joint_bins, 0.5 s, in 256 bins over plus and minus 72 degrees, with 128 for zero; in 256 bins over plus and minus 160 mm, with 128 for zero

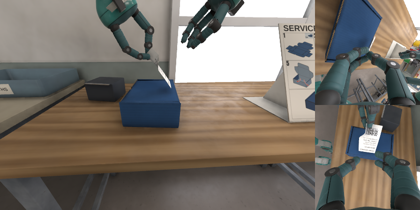R joints 92 63 -50 91 110 -76 39, 554 -100 214, 4 59 -81, 98 13 14, 34, tips 0 -26 145, 12 25 147, -12 25 146. L joints 126 61 -101 102 -68 39 -8, 551 24 184, 22 -52 -83, 31 -77 56, 0, tips 0 5 144, 12 -5 145, -12 -4 145. Torso joints 418. Base. Head -1 26. Camera 193 -1 200, 90 -1 -44, -2 -100 0

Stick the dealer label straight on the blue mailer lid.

128 128 128 128 128 128 128 69 128 128 128 128 128 128 128 128 128 118 130 128 128 127 122 120 0 128 128 128 128 128 128 128 128 128 128 128 128 128 128 128
